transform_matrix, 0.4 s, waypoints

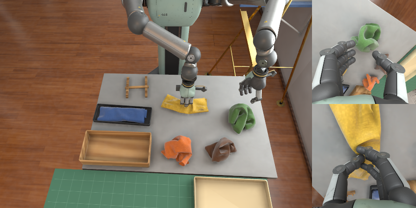R 581 74 824, 7 0 -100, 100 2 7, 0, tips 0 -7 144, 23 -7 143, 0 10 148, -23 -5 143. L 625 365 956, 9 1 -100, 93 34 9, 39, tips 0 29 145, 23 -28 147, 0 -28 146, -23 -28 147. Base. Camera 1269 -16 1870, -54 -6 -84, -5 100 -4
right matrix: -0.020 0.997 0.070 0.581 1.000 0.020 -0.003 0.074 -0.004 0.070 -0.998 0.824; gripper: 0.000; thumb: 0.000 -0.007 0.144; index: 0.023 -0.007 0.143; middle: 0.000 0.010 0.148; ring: -0.023 -0.005 0.143
left matrix: -0.343 0.935 0.091 0.625 0.939 0.343 0.010 0.365 -0.022 0.089 -0.996 0.956; gripper: 0.039; thumb: 0.000 0.029 0.145; index: 0.023 -0.028 0.147; middle: 0.000 -0.028 0.146; ring: -0.023 -0.028 0.147
base: 0.000 0.000 0.000

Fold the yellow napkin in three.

right matrix: -0.075 0.995 0.070 0.559 0.997 0.076 -0.002 0.074 -0.007 0.070 -0.998 0.815; thumb: 0.000 0.006 0.137; index: 0.023 -0.008 0.142; middle: 0.000 -0.006 0.142
left matrix: -0.343 0.935 0.091 0.625 0.939 0.343 0.010 0.365 -0.022 0.089 -0.996 0.955
